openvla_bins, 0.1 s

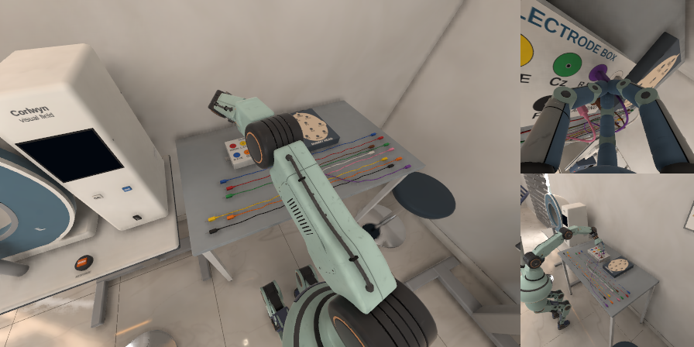R 0 -192 847, 55 22 80, 67 -69 -27, 0, tips 0 -7 146, 6 4 147, -7 4 146. Base. Head -22 52. Camera 629, 0 -62 -79

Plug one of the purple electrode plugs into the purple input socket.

128 128 128 128 128 128 1 128 122 129 134 131 129 123 130 129 128 128 128 128 128
